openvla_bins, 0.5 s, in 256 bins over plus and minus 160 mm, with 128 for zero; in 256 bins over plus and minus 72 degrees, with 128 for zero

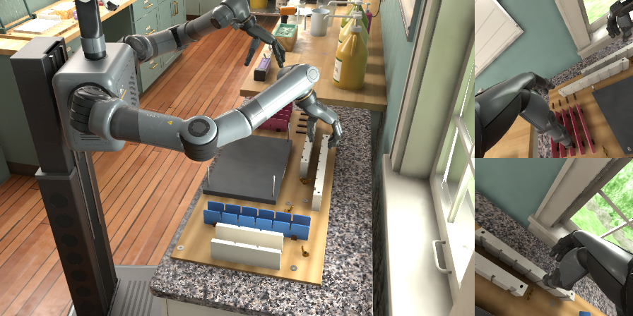R 256 -58 1382, -2 84 54, 98 13 -16, 39, tips 17 18 124, 26 74 125, 6 74 125, -15 74 121. L 93 -332 1585, 0 83 55, -100 -1 1, 96, tips 17 13 122, 29 -106 123, 6 -107 125, -18 -107 121. Base. Camera 874, 0 -84 -55

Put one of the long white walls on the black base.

138 164 164 128 130 129 98 128 131 128 128 127 128 128 128 128 128 128 128 128 128 128 128 128 128 255 128 128 128 128 128 128 128 128 128 128 128 128 128 128 128
